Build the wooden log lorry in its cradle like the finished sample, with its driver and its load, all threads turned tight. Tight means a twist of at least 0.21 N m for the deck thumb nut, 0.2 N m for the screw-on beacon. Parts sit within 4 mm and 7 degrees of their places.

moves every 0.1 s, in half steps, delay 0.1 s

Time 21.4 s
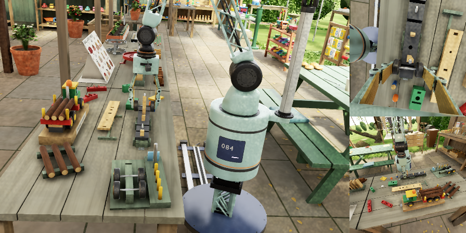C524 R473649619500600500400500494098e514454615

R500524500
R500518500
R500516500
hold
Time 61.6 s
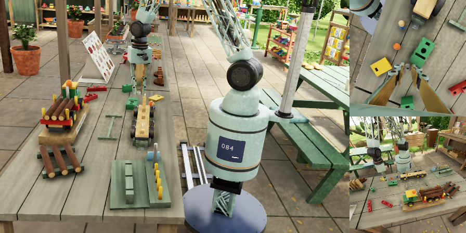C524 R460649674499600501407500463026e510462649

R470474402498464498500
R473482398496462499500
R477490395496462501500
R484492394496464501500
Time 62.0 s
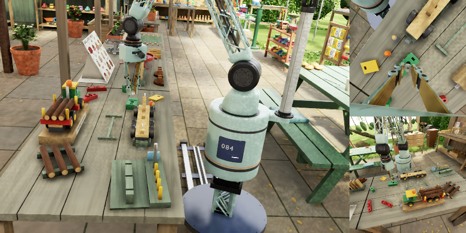C524 R453644653501600502421502439026e511458634

R490496393496464501500
R496496392494462499500
R504496393494462499500
R510496392494462499500
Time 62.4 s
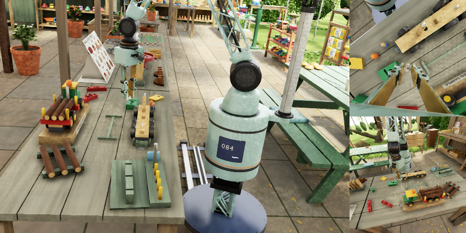C524 R452642630500600502441502420026e511456621

R518496394494464499500
R524496395496464499500
R532496396496462499500
R537496399494462499500
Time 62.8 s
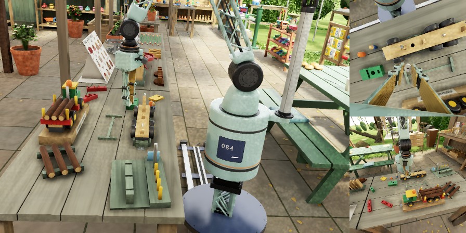C524 R456641607500600503465503406026e514454607

R543496402494464499500
R547496404494464497500
R548496409494466497500
R548498419494470497500
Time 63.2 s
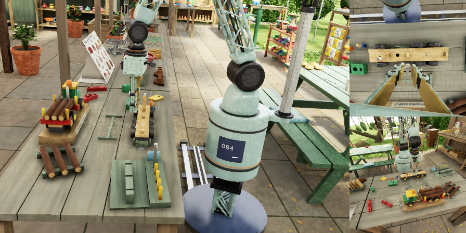C524 R465640586499600503492502400026e520451595

R542500434494480497500
R535506447496490497500
R525510462496496497500
R519514473496498497500
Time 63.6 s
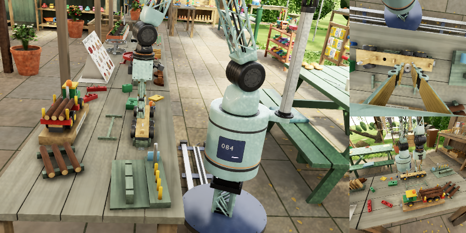C524 R474640572499600502505502400026e525450587

R511514486
R506514491
R505512497
R502510498
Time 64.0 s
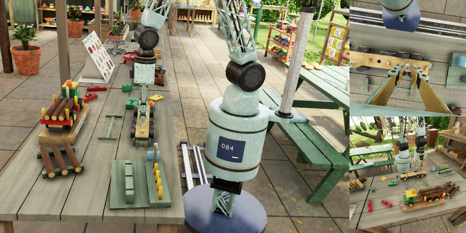C524 R476643569500600501505501400026e523451585

hold
hold
hold
R498508500
R498516500
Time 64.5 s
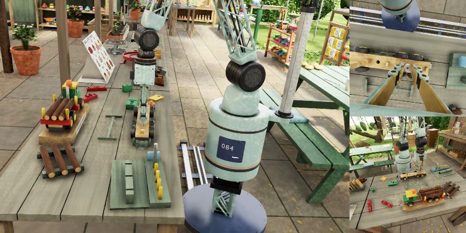C524 R476644569500600500505500400026e522452584

R498520500
R500516500
hold
R500502500500500500500
